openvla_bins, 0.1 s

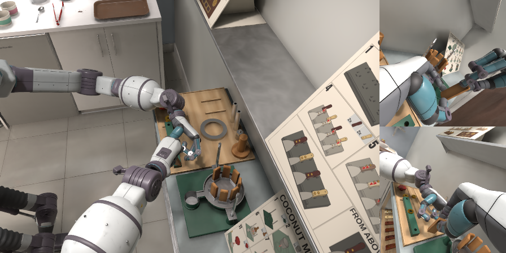R -55 106 1016, 18 30 94, 42 -88 20, 0, tips 21 44 153, 24 69 155, 9 55 81. L -39 119 1087, -34 89 -32, -94 -28 21, 19, tips 24 -30 134, 26 -84 136, 9 -55 81. Base. Camera 1027, 2 -65 -76

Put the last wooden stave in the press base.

132 130 127 126 134 140 0 128 128 128 128 128 128 128 128 128 134 119 135 139 133 125 47 128 127 128 128 128 128 128 128 130 128 128 128
